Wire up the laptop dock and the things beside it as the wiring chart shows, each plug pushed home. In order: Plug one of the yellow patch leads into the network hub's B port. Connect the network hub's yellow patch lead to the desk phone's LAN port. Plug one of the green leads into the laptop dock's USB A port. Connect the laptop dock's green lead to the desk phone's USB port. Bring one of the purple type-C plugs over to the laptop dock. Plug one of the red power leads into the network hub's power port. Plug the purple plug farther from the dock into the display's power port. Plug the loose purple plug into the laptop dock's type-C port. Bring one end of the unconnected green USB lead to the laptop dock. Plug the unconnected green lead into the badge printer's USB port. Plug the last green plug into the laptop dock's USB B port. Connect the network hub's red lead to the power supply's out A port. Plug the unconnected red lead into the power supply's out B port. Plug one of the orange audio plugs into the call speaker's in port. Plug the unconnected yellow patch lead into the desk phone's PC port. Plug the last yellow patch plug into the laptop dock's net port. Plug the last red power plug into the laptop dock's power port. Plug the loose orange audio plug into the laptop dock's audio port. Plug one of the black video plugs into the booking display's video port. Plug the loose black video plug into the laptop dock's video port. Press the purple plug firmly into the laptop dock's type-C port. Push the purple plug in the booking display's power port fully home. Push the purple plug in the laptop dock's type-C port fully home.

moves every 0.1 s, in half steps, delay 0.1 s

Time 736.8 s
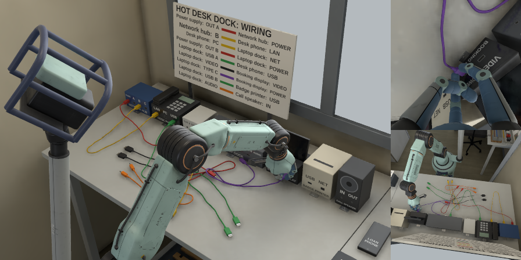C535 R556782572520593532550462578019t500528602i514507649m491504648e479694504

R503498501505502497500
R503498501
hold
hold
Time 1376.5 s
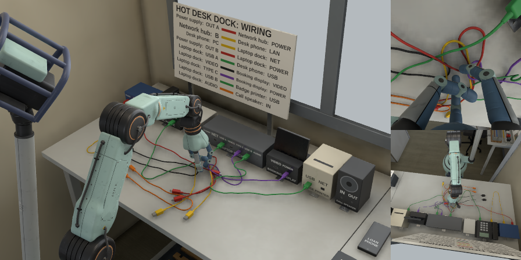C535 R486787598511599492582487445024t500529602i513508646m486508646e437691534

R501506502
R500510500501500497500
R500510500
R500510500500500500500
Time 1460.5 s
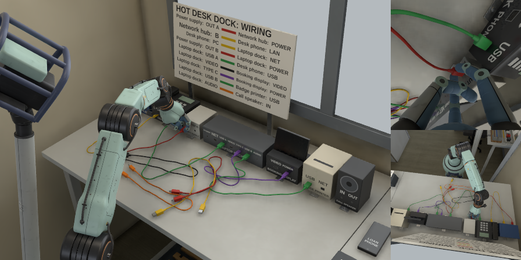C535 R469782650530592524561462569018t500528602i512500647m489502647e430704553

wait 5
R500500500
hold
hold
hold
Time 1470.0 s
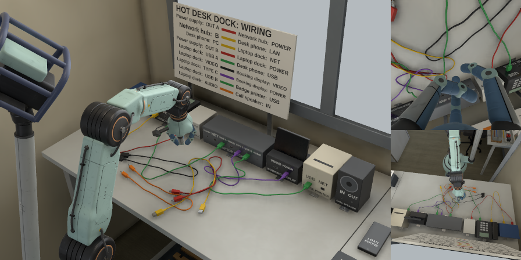C535 R471767605499597523497477597028t500529602i517510646m484509646e429682520

R519506466500470500500
R516506468500472500500
R514506469499472498500
R511506471500474500500
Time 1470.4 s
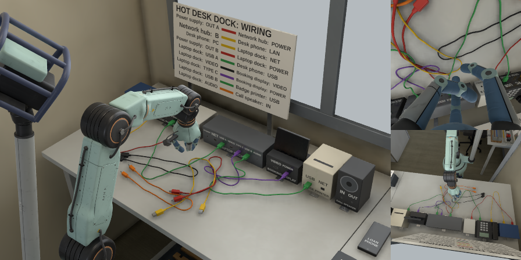C535 R475769597493597522475478594028t500529602i517510646m484509646e430681518

R507504473500476500500
R508504474500478500500
R508504477500480500500
R504504479500482500500
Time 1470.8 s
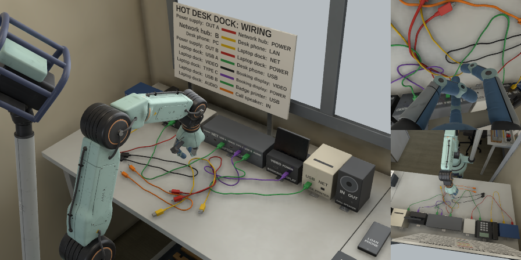C535 R477770591490597520457477587028t500529602i517510646m484509646e430681516

R503504482499482498500
R504502484499484498500
R502502492500490500500
hold
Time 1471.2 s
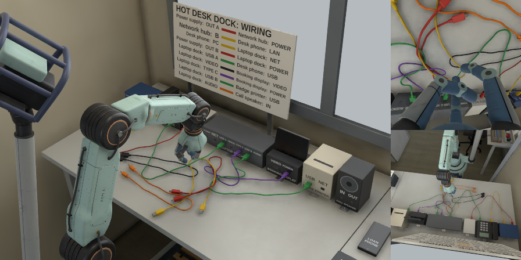C535 R478770587488597519446477581028t500529602i517510646m484509646e430681515

R500500500
hold
hold
B500495500
B500486500
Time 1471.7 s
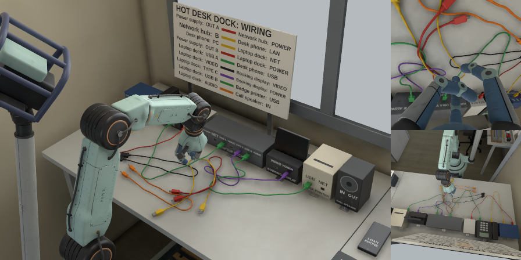C535 R478770586487597519444477580028t500528602i517510646m484509646e430681515

B500479500
B500476501
B501477501
B501482500
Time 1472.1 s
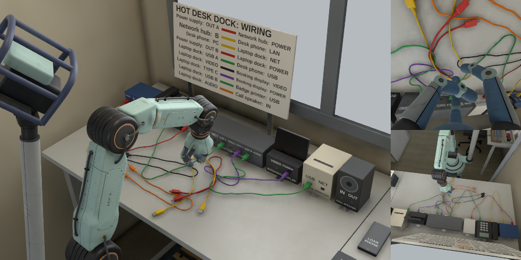C535 R484770581487597519444477580028t500529602i517510646m484509646e436681510

B500491500
hold
hold
hold
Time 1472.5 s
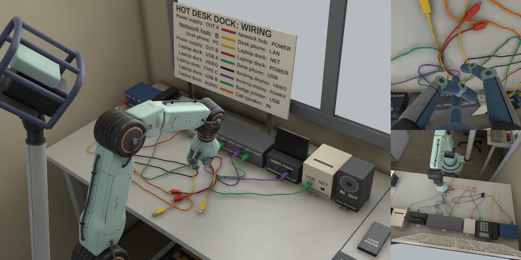C535 R488770578487597519444477580028t500529602i517510646m484509646e440681507

hold
hold
hold
hold
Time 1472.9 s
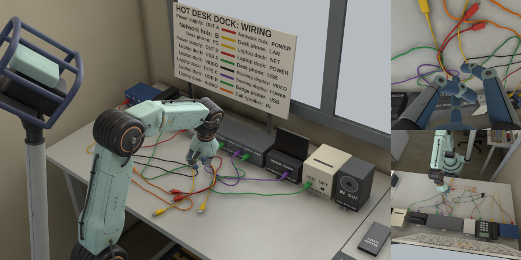C535 R488770578487597519444477580028t500528602i517510646m484509646e439681507

hold
Ri501501500m498501500
hold
Ri501501500
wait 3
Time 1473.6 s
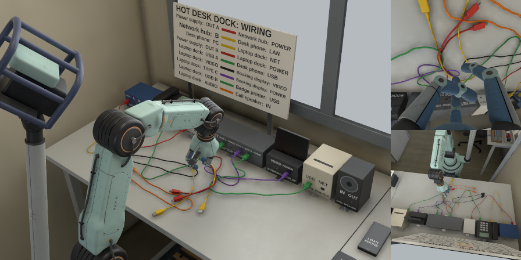C535 R488770578487597519444477580030t500528602i518511646m482510646e439681507

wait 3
R488504491500492500500
R477508481500478500500
R468510472500456500500
R460512468500434500500
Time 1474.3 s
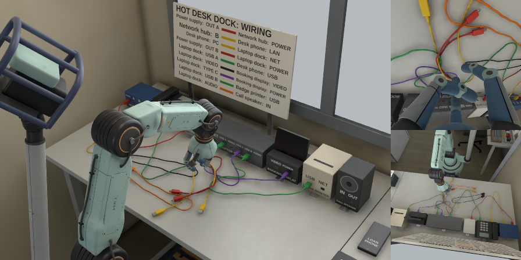C535 R485771576486597518438477575030t500529602i518511646m482510646e438680506

R458512467498420501500
R459512469497414499500
R461512469500414500500
R460516468500416500500
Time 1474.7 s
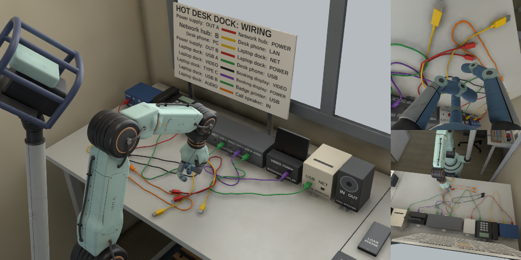C535 R476774569479597507407478530031t500529602i518511646m482510646e436679505

R462522471500426500500
R464530474498438501500
R476530482498464501500
R488526491500486500500
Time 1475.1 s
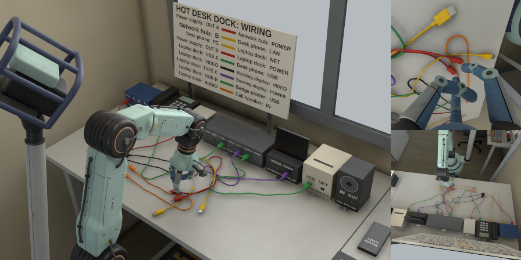C535 R467779562478597495406477476030t500528602i518511646m482510646e435679504

R495516496
hold
hold
hold
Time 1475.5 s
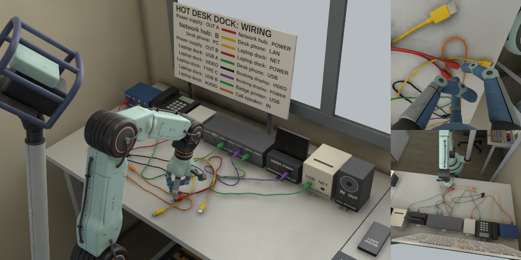C535 R466783561478597493407477470031t500529602i518511646m482510646e435679504

Ri499499500m501499500
hold
hold
Rm501500500
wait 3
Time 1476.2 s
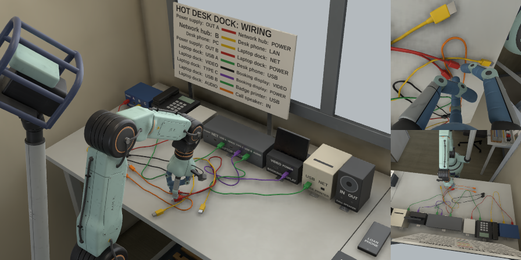C535 R466782561478597493407477470029t500529602i517510646m483510646e435679504

hold
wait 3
R500504500500502500500
R500508500
R500510500500504500500
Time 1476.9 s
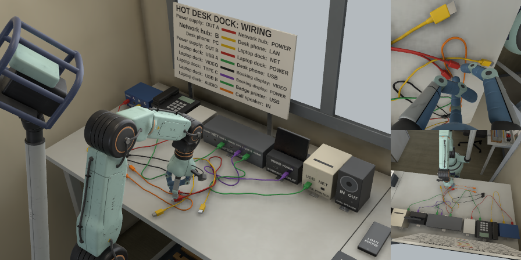C535 R466783561478597494407477471029t500529602i517510646m483510646e435679504

R500510500
R500510500499504498500
R500510500
R499510498
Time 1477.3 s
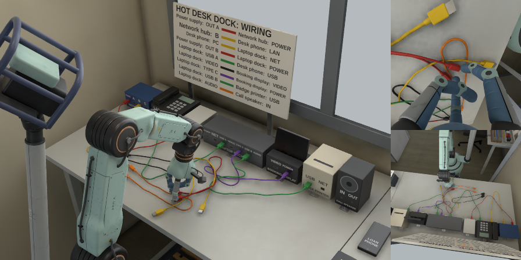C535 R466785561479597494406478473029t500528602i517510646m483510646e436679505

R499510498
R500510500
R500510500
R500512500
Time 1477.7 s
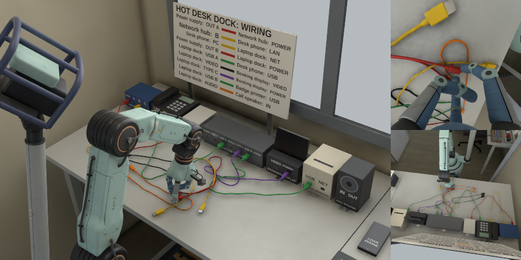C535 R466787561479598494406478474029t500529602i517510646m483510646e436679506

R500512500
R500510500
R500500500
hold
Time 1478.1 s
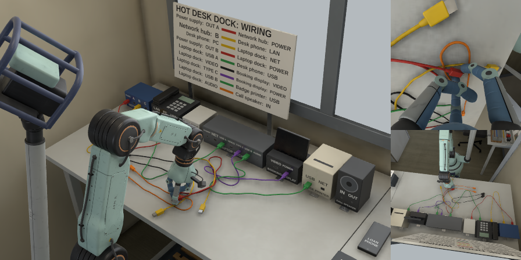C535 R466789561479597493406478474029t500529602i517510646m483510646e437680507

hold
hold
hold
hold
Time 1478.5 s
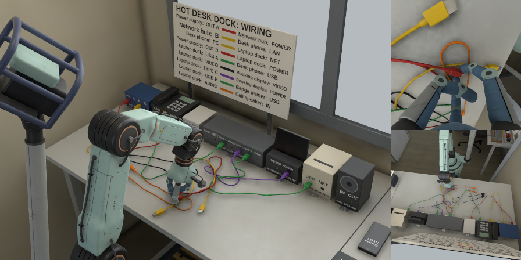C535 R466789561479598494406478474029t500528602i517510646m483510646e437680506

hold
R501502502
R501506502
R500510500501500502500
R500500500500500500500
Rm500500501
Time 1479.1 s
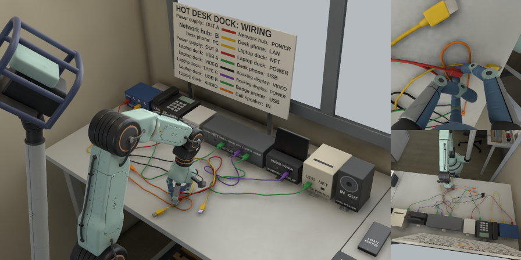C535 R466789561478597494406477474029t500529602i517510646m483510646e437680507

hold
hold
hold
hold
R500498500m500500499
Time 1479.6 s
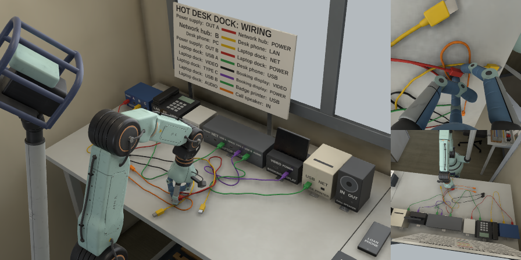C535 R466789561479597493406478474029t500529602i517510646m483510647e437680507

R500496500
R503496501
R508498502501500502500
R511500503
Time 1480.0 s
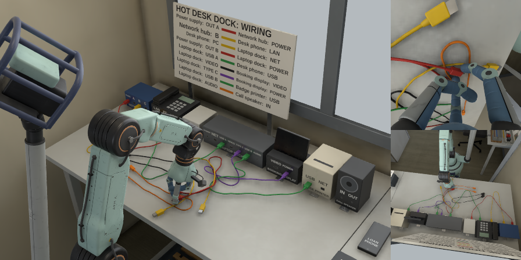C535 R466788561479597494406478474028t500528602i517510646m484509646e437680506

R511502503
R509502504m500500501
R508502502
R505502501
